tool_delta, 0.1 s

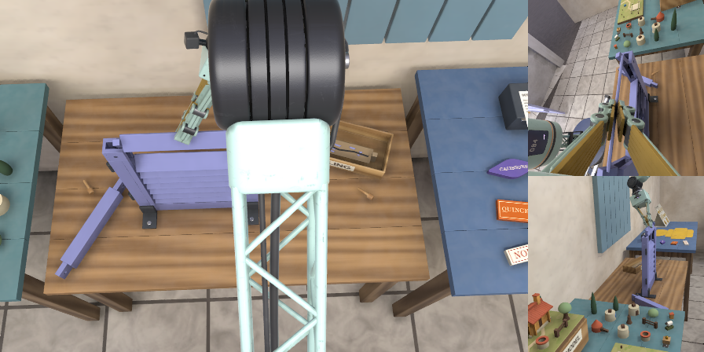R -168 979 490, -48 77 -41, -3 46 89, 5. Camera 1428, 0 93 37, 100 0 0

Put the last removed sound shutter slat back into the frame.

R496502502506501503495
